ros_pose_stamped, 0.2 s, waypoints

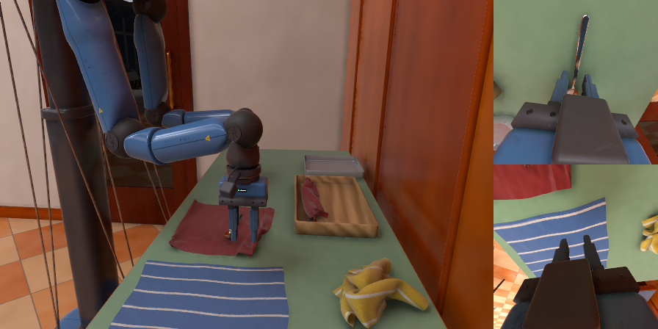R 473 -370 109, 0 0 -100, 100 0 0, 30. L 398 214 31, 0 0 -100, -95 31 0, 30. Base. Camera 568 -1043 468, -12 95 -29, 99 13 -1
right_pose: {position: {x: 0.4734, y: -0.3702, z: 0.1090}, orientation: {x: 0.708, y: 0.707, z: -0.001, w: 0.000}}
right_gripper: {position: 0.0305}
left_pose: {position: {x: 0.3984, y: 0.2144, z: 0.0313}, orientation: {x: -0.585, y: 0.811, z: 0.001, w: 0.002}}
left_gripper: {position: 0.0295}
base: {forward: 0.0000, left: 0.0000, turn_left: 0.000}

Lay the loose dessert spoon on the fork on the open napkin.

right_pose: {position: {x: 0.4734, y: -0.3701, z: 0.1088}, orientation: {x: 0.708, y: 0.707, z: -0.001, w: 0.000}}
left_pose: {position: {x: 0.3985, y: 0.2143, z: 0.0227}, orientation: {x: -0.586, y: 0.811, z: 0.000, w: 0.002}}
base: {forward: 0.0000, left: -0.0001, turn_left: 0.000}
